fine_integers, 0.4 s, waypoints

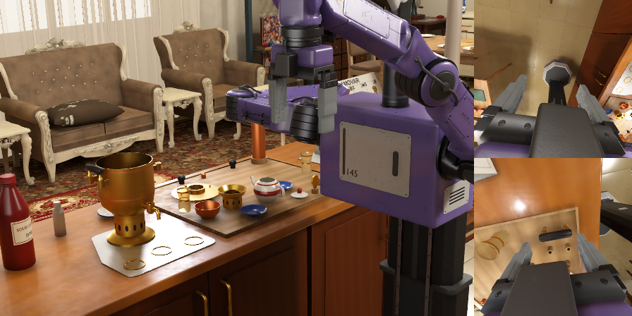R -280 -451 1021, 0 0 -100, 1 100 0, 84. L 561 170 1409, 0 0 -100, 0 -100 0, 94. Base. Camera 1373 908 1684, -64 -71 -29, -73 68 -3
-28036,-45112,102106,-201,-31413,-28,8424,56053,16970,140916,-31406,12,-22,9400,0,0,0

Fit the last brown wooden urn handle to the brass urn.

-28389,-44730,97330,-341,-31419,-32,8424,56042,16974,140921,-31411,9,-38,9400,11,0,-2
